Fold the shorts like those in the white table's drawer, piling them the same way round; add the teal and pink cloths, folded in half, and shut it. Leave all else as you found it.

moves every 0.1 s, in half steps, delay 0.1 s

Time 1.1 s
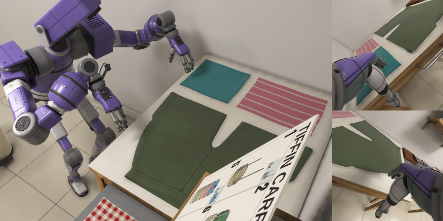C543 R442713466500600500567500426096t515488623i521606624m504606625r487607622e375694435 L508717559500600500433500574096t515512623i521394624m504394625r487393622e458717622

hold
B496499503
B485498510
B470495520
B456492529
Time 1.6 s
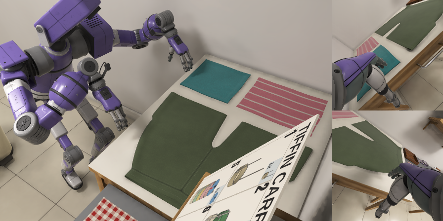C543 R442713469500600500569501427096t515488623i521606624m504606625r487607622e375694437 L506718564500600500431499573096t515512623i521394624m504394625r487393622e456717624

B446490536
B441489539
B439488541
B442489539
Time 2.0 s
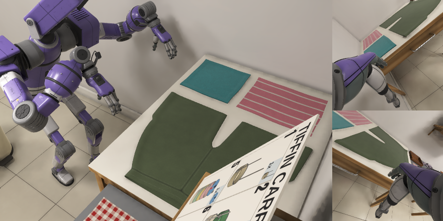C543 R431713492500600500576500435096t515488623i521606624m504606625r487607622e369694451 L485718593500600500424500565096t515512623i521394624m504394625r487393622e432717645

B450491534
B462493525
B476496516
hold
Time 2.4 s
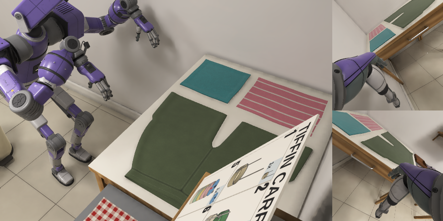C543 R421713509500600500581500442096t515488623i521606624m504606625r487607622e362694466 L466717615500600500419500558096t515512623i521394624m504394625r487393622e404717665

hold
hold
hold
hold
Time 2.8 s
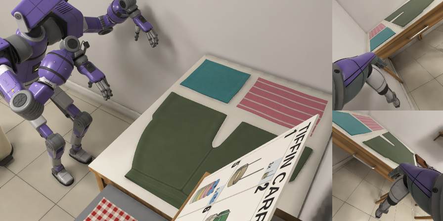C543 R420713511500600500582500442096t515488623i521606624m504606625r487607622e361694467 L465718616500600500418500558096t515512623i521394624m504394625r487393622e402717667

hold
hold
R480496477498500498500r500498500e472480476 L514512469493500490500t500497501i500503501m500503500r500503500
R461492457496500494500t500506502i500497501m500498500r500496500e442460452 L525526438486500479500t500494502m500502500r500506500
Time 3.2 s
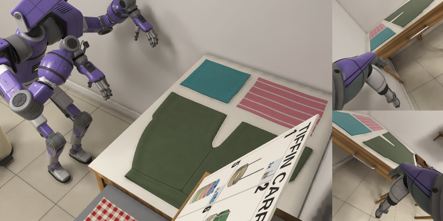C543 R420713511500600500582500442096t515488623i521606624m504606625r487607622e361694467 L464717617500600500418500558096t515512623i521394624m504394625r487393622e402717667

R452490448495500492500t500502501i500498501r500498500e426452446 L528530422482500473500t500498501i500501501m500502500r500502500
R454492449498500494500t500504501i500497501r500496500e420452450 L526530422482500473500t500495500i500505500m500505500r500505500
R456490451496500494500t500515503i500491502m500494500e418448458 L524532422480500473500t500496500i500505500r500505500
R456492453496500494500t500505500i500496500m500495500r500496500e421466466 L520532422480500473500i500505500m500505500
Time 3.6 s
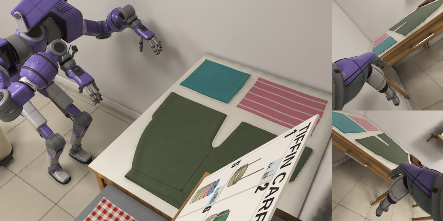C543 R410711500505600497582494443096t515492624i521602625m504604625r488602622e347685457 L471724600518598488420521556093t515508624i521401626m504399625r488399622e400723663

R456492455496500494500i500500499m500495500r500497500e426486474 L516530423482500473500i500503498m500505500r500505500
R459494457498500494500i500505498m500496500r500496500 L512530421482500473500t500496500i500502498m500505500r500505500
R461492457496500494500i500505498 L508530421480500473500t500493499i500503498m500505500r500505500
R463494461496500496500i500502498m500496500r500497500 L502528422480500473500t500493499i500500499m500505500r500505500
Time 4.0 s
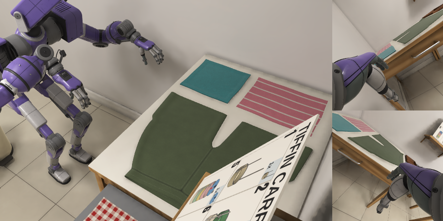C543 R402709491510599494581488443084t515497626i521595627m504597625r488598622e331680451 L475730584535590476426543552080t515501625i521408626m504405625r488406622e397733657

R467494462496498496500t500501499i500499498r500498500 L500528424482500473500t500497500i500504500m500505500r500505500
R467496464498500496500t500506501i500503499m500497500r500497500 L496528424484500475500t500495500i500504500m500505500r500505500
R467496464498500494500t500518501i500497501m500494500 L494528422484500475500i500505500m500505500r500504500
R471496468498500496500t500504500i500497500m500496500r500496500 L492528420482500475500i500504500m500505500r500505500
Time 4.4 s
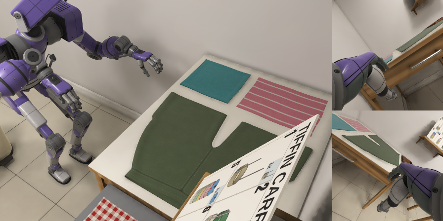C543 R395708484512599491581485443081t515498625i521596626m504594625r488595622e317681449 L475735570549581466434559546070t515496625i521411626m504410625r488411622e390746644

R482496477498500498500i500498499m500498500 L490530421482500475500t500496500i500505500m500505500
L488526425484500477500t500494500i500503500m500502500
Ri500498499 L490516451491500485500t500484499i500508500m500504500
Rt500504500i500498500m500499500 L497506482496500494500t500499500i500501500m500501500
